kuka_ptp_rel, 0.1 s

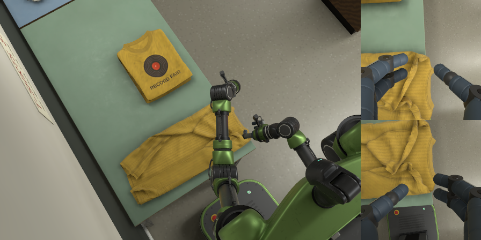R joints 4 -32 133 42 -77 78, 370 -171 1008, 47 -3 -88, -6 -100 0, 34, tips 0 -26 145, 12 25 146, -12 25 146. L joints -36 28 71 31 -68 103, 592 -189 1009, 34 -7 -94, -20 -98 0, 35, tips 0 27 145, 12 -26 147, -12 -26 147. Torso joints 773. Base. Camera 155 356 2715, 24 -16 -96, -59 -81 -1

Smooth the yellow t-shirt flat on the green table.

R: PTP_REL {A1 -0.17, A2 0.00, A3 -0.01, A4 -0.06, A5 0.12, A6 0.12}
R: GRIP(33.6)
L: PTP_REL {A1 -0.04, A2 -0.04, A3 -0.03, A4 0.00, A5 0.08, A6 -0.01}
L: GRIP(35.7)
SET_torso({t1 -9.2})
